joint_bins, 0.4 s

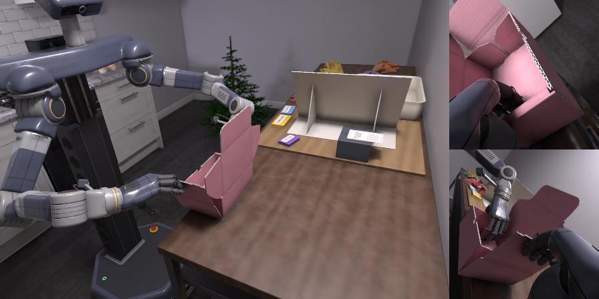R joints 66 49 -62 84 109 -73 -66, 509 -205 111, 24 52 -82, 33 75 57, 70, tips 15 4 125, 21 89 125, 4 89 125, -12 90 122, -28 91 109. L joints 34 74 -87 69 103 -62 -62, 549 88 18, 9 0 -100, -6 100 -1, 45, tips 15 -16 124, 21 -76 125, 4 -77 125, -13 -78 121, -27 -80 109. Torso joints 561. Base. Camera 968 -622 587, -46 74 -49, 87 49 -8

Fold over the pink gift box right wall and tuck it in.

94 138 126 120 136 131 127 186 128 128 128 128 128 128 128 128 128 128 128 128 128 128 128 128 128 128 128 128 128 128 147 128 128 128 128 128 128 128 128 128 128 128 128 128 128 128 129 128 128 128
